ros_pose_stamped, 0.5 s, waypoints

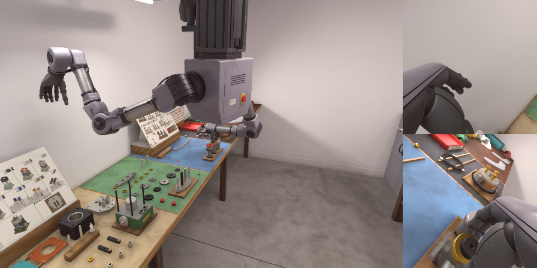R 365 -500 926, 0 1 -100, 39 -92 -1, 41, tips 14 17 125, 23 73 125, 5 73 126, -12 42 56, -28 39 51. L 592 425 1370, 0 0 -100, -100 0 0, 96, tips 15 12 123, 26 -105 124, 5 -106 125, -16 -106 122, -40 -102 103. Base. Camera -589 918 1618, 56 -75 -35, -80 -60 0
right_pose: {position: {x: 0.3646, y: -0.4999, z: 0.9258}, orientation: {x: -0.980, y: -0.198, z: -0.003, w: 0.005}}
right_gripper: {position: 0.0411}
right_thumb: {thumb_x: 0.0140, thumb_y: 0.0166, thumb_z: 0.1245}
right_index: {index_x: 0.0228, index_y: 0.0728, index_z: 0.1254}
right_middle: {middle_x: 0.0050, middle_y: 0.0726, middle_z: 0.1256}
right_ring: {ring_x: -0.0117, ring_y: 0.0423, ring_z: 0.0557}
right_little: {little_x: -0.0276, little_y: 0.0395, little_z: 0.0514}
left_pose: {position: {x: 0.5922, y: 0.4245, z: 1.3697}, orientation: {x: -0.707, y: 0.707, z: 0.000, w: 0.001}}
left_gripper: {position: 0.0960}
left_thumb: {thumb_x: 0.0150, thumb_y: 0.0120, thumb_z: 0.1231}
left_index: {index_x: 0.0259, index_y: -0.1054, index_z: 0.1244}
left_middle: {middle_x: 0.0050, middle_y: -0.1062, middle_z: 0.1253}
left_ring: {ring_x: -0.0161, ring_y: -0.1063, ring_z: 0.1217}
left_little: {little_x: -0.0397, little_y: -0.1020, little_z: 0.1032}
base: {forward: 0.0000, left: 0.0000, turn_left: 0.000}

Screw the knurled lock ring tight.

right_pose: {position: {x: 0.3646, y: -0.5005, z: 0.9255}, orientation: {x: -0.944, y: 0.329, z: 0.000, w: 0.003}}
right_gripper: {position: 0.0264}
right_thumb: {thumb_x: 0.0172, thumb_y: 0.0326, thumb_z: 0.1218}
right_index: {index_x: 0.0219, index_y: 0.0667, index_z: 0.1242}
right_middle: {middle_x: 0.0050, middle_y: 0.0651, middle_z: 0.1234}
right_ring: {ring_x: -0.0117, ring_y: 0.0433, ring_z: 0.0557}
right_little: {little_x: -0.0275, little_y: 0.0400, little_z: 0.0508}
left_pose: {position: {x: 0.5925, y: 0.4245, z: 1.3700}, orientation: {x: -0.707, y: 0.707, z: 0.000, w: 0.000}}
base: {forward: 0.0000, left: 0.0002, turn_left: 0.000}
